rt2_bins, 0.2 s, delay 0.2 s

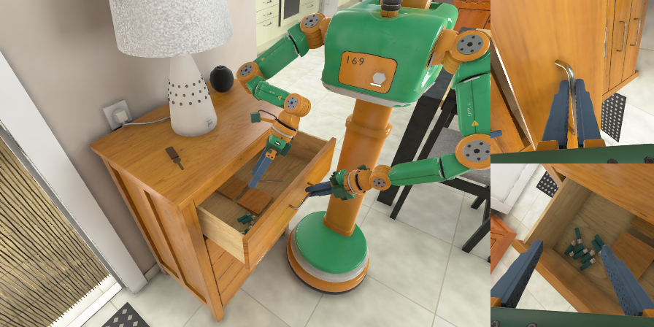R 407 -153 210, 53 -23 -81, -78 -51 -36, 78. L 254 -42 86, 10 -77 -63, -1 63 -77, 8. Camera 831 182 736, -57 -49 -66, -62 79 -5

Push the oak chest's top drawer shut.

0 135 129 132 131 126 128 6 128 99 128 128 128 128 255
